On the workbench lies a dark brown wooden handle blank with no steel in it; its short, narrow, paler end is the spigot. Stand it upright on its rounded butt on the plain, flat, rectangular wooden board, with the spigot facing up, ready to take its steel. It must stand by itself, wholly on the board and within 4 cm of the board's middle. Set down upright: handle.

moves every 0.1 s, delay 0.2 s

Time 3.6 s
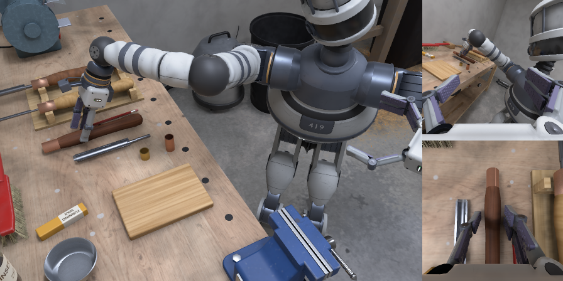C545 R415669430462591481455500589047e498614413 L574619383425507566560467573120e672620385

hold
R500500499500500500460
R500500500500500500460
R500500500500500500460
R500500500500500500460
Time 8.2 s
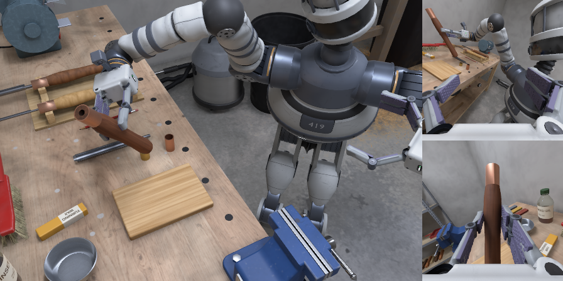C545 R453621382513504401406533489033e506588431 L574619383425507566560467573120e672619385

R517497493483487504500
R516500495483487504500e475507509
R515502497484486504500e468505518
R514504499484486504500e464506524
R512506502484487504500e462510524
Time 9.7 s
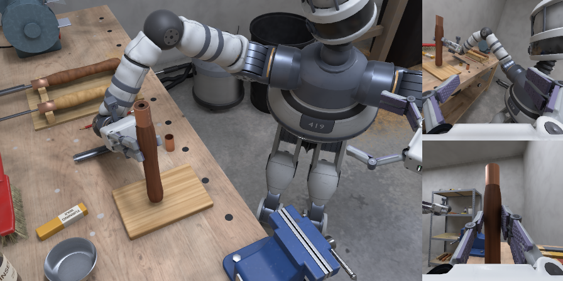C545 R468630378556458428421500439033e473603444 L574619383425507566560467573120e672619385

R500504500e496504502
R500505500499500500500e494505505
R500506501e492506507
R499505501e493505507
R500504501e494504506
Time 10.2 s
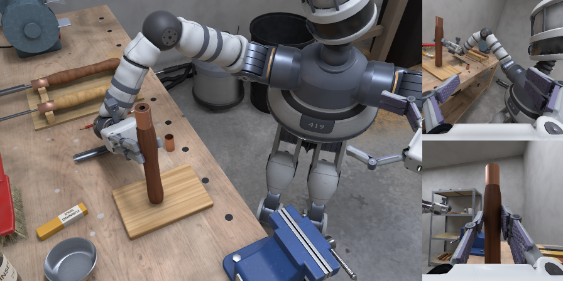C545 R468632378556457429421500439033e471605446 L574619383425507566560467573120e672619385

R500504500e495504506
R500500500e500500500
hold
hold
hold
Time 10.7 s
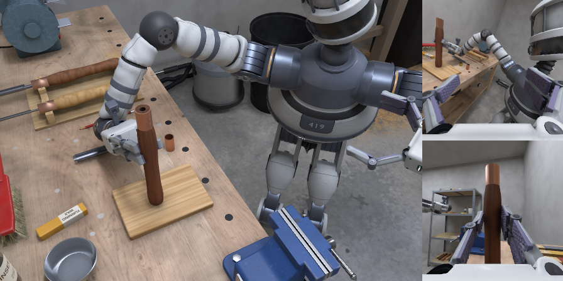C545 R468633378556457429421500438033e470606447 L574619383425507566560467573120e672619385

hold
hold
R500500500500500500522
hold
hold
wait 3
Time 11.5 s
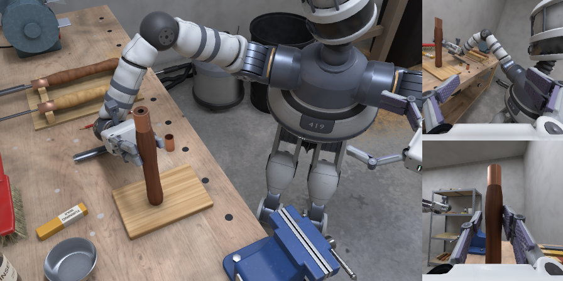C545 R468633378556457429421500439055e470606447 L574619383425507566560467573120e672619385

R500500501500500500520
R497499505e496500509
R492496511500500500524e492501518
R484491521e488500532
R477487529500500500514e489499536
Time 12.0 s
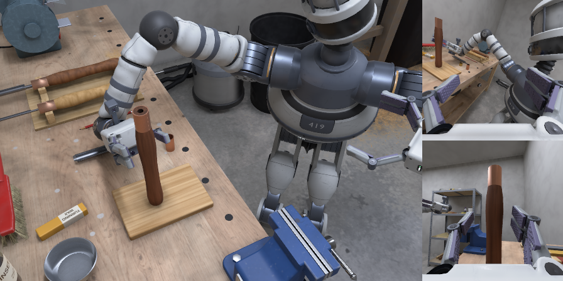C545 R468632379556457429421500438078e470606448 L574619383425507566560467573120e672619385

R474480534e494495533
R476477532e502491516
R482477525e508488503
R488479517e508489496
R494488508e505494494
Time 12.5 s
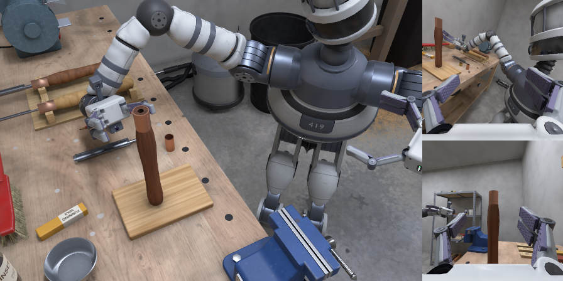C545 R456623394555457428421500439100e467603461 L574619383425507566560467573120e672619385

R498494503
R500499500
hold
hold
hold
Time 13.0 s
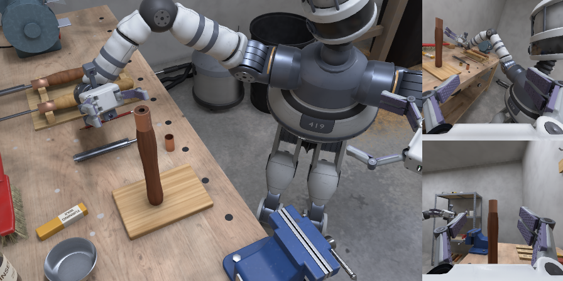C545 R455620396555457429421500439100e469601460 L574619383425507566560467573120e672619385

hold
hold
hold
hold
hold
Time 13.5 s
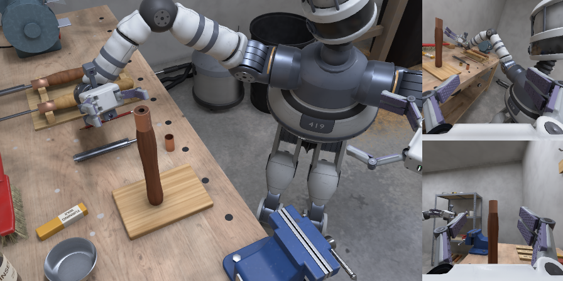C545 R455620396555457429421500439100e469601460 L574619383425507566560467573120e672619385

hold
hold
hold
hold
hold
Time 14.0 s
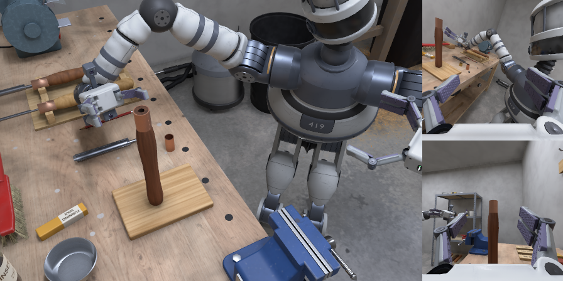C545 R455620396555457429421500439100e469601460 L574619383425507566560467573120e672619385

done
